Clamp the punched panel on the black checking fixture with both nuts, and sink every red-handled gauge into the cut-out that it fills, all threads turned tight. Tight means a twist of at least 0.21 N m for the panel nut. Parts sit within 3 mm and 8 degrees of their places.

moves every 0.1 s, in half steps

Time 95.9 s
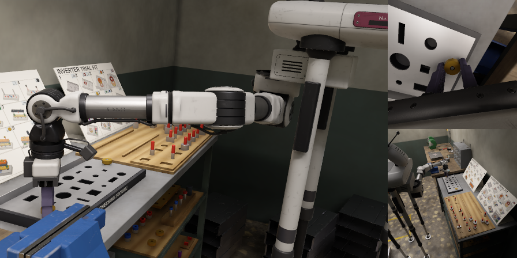C514 R432600435501600500517500401028e520537451

R499498498499608503500
R499498498499608503500
R499498498500608500500
R499498498500610500500
R499498498498610501500
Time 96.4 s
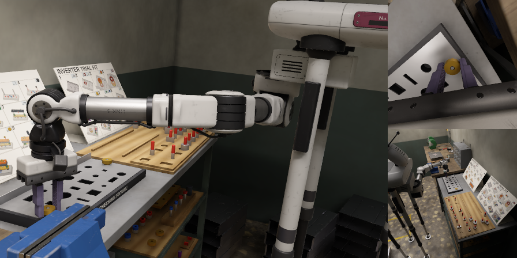C514 R432600435501600500427500432028e520538450

R499498498498608501500
R499498498498608501500
R499498498498608501500
R499498498498608501500
R499498498499610503500
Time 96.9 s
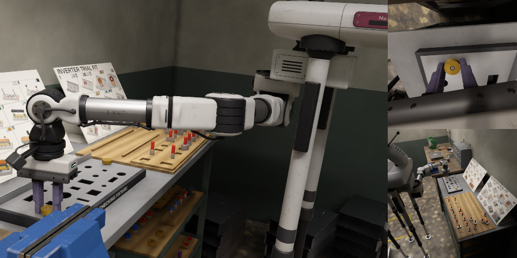C514 R432601435501600500403501524028e520540450

R499498498499610503500
R499500498498608501500
R499500498500604500500
R499498498500586500500
R499498498501564502510
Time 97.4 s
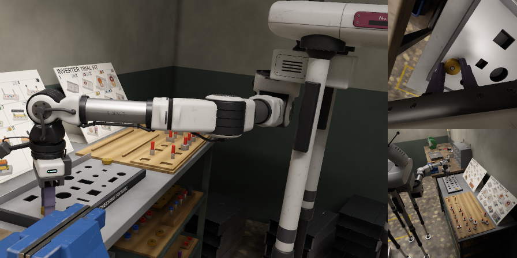C514 R432601435501600500457500590028e520541450

R499498498501534502500
R499498498498512501500
hold
hold
R500500500
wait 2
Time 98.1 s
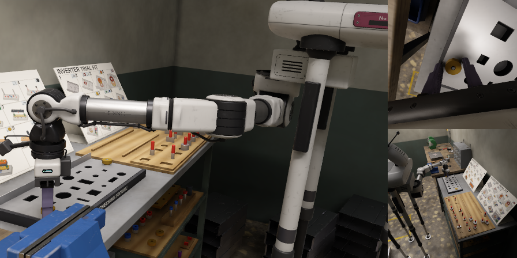C514 R432600435500600499466501594038e520541450

R500500500502454499500
R500500500502410499500
R500500500500390500500
R500500500500388500500
R500502500500388500500
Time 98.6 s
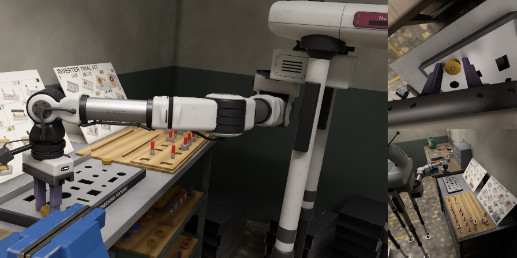C514 R432600435501600500412501548038e520540450

R500502500500388500500
R501500502500388500500
R500498500500388500500
R500500500501388502500
R500500500501388502500
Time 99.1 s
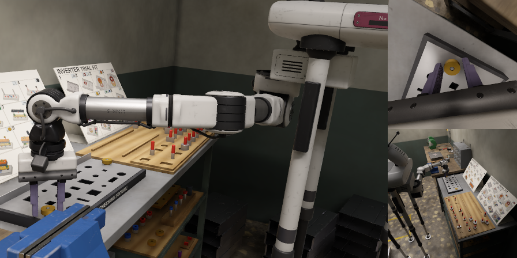C514 R432600435500600499413500450038e520538450

R500500500502388499500
R500500500502388499500
R498500501500388500500
R500500500500388500500
R500500500500388500500
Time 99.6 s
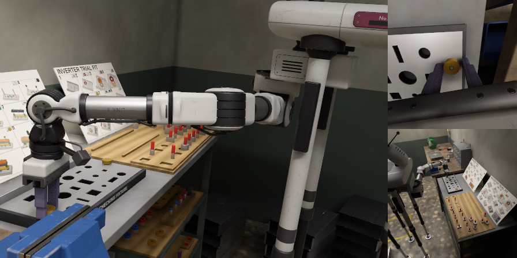C514 R432600435500600500498500400038e520537450

R500500500500388500500
R500500500500388500500e500500500
R500500500500388500500
R500500500502388499500
R501498502500388500500
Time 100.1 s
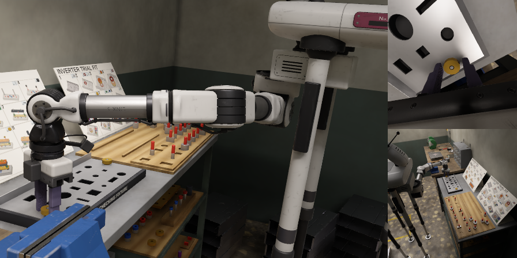C514 R432600435500600500578499438038e520536451

R500500500500388500500
R500500500500392500500
R500500500500412500500
R500500500500436500500
R500500500500464500500
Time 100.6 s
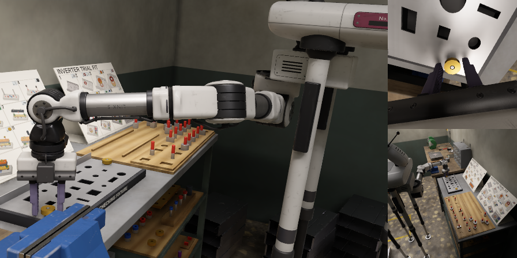C514 R432600435500600500596500528038e520533451

hold
hold
R500500500500500500462
hold
hold
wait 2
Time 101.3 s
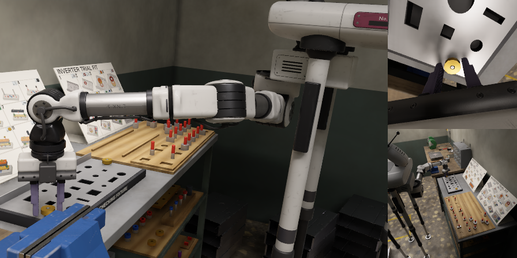C514 R432600435500600499594500534029e520533451

hold
R498500501
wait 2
R498500501500542500500
R498500501500584500500
R498500501500604500500
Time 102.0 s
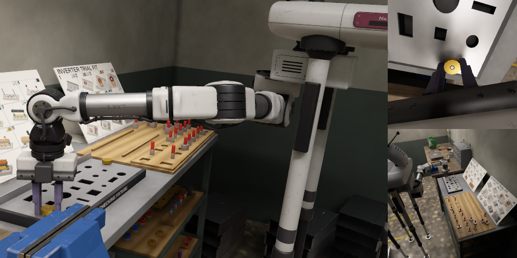C514 R432600435501600500600500506028e520534451

R500500500500604500500
R500500500500604500500
R500500500500604500500
R500500500500604500500
R500500500500604500500
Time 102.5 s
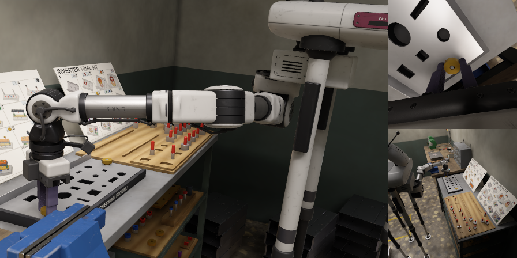C514 R431600435501600500562499422028e520536451

R502500499500602500500
R502500499500602500500
R502500499500604500500
R502500499500604500500
R501500497501602502500
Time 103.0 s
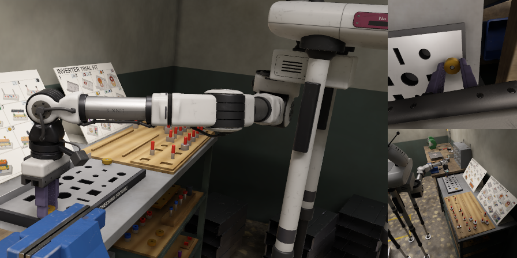C514 R431601435501600500473500404028e520538451

R501500497501602502500
R501500497500604500500
R501500497498600501500
R500500496498582501500
R500500496498560501500
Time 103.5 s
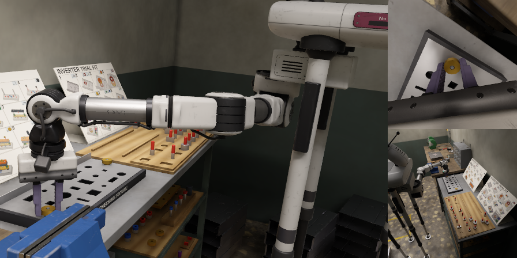C514 R432601436501600500408501460028e520539450

R500500496498532501500
hold
hold
R500500496498532501500
R500500496498560501500
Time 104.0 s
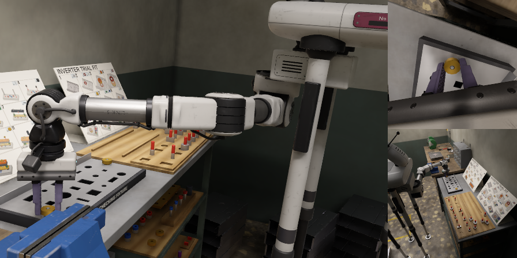C514 R432601436501600500402501482028e520540450

R500500496498548501500
hold
hold
hold
R500500496499532503500
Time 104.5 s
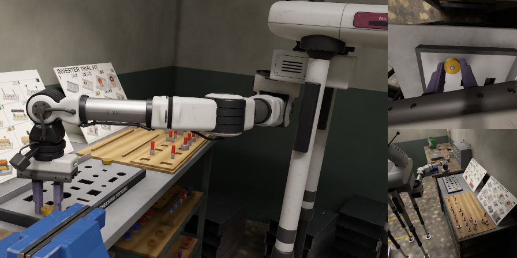C514 R432601436501600500400501503028e520540450

R500500494499560503500
R500500494498546501500
R498500494498518501500
hold
hold
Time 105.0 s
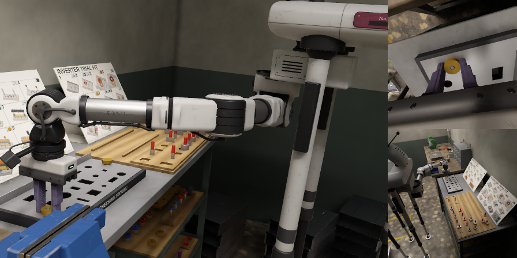C514 R432601436501600500406501533028e520540450

R499500496498522501500
R498500494499540503500
R498500494499532503500
hold
hold
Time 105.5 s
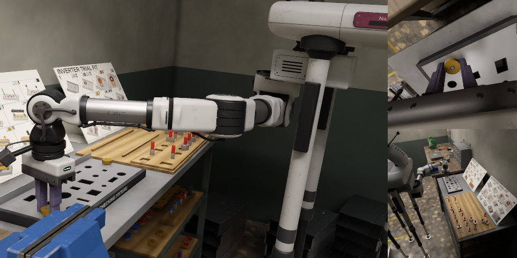C514 R432601436501600501414500551029e520541450

R499500496
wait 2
R499500496498512501500
R499500496498522501500
hold
R499500496
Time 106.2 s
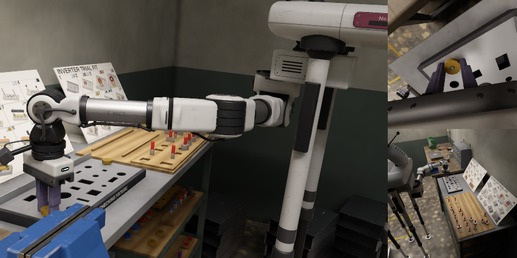C514 R432601436501600500419500558029e520541450

hold
hold
R500500500500500500500
hold
hold
hold
R500500500500500500514
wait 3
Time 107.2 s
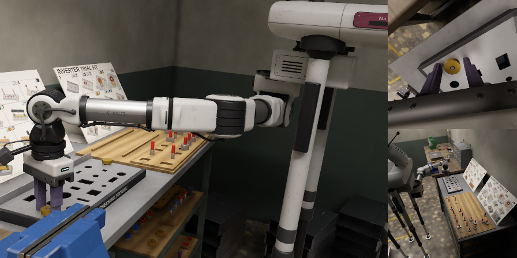C514 R432601436501600500419501558043e520541450

hold
hold
R499470498500502500500
R501442502
R512438530498502501500
R525454563498504501500
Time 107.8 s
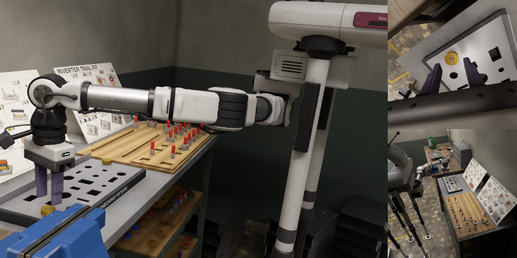C514 R432593436500600500419500559043e522536450

R532474586500504500500
R536490597502504499488
R539500603502504499500
R539502603502506499500
R537502606
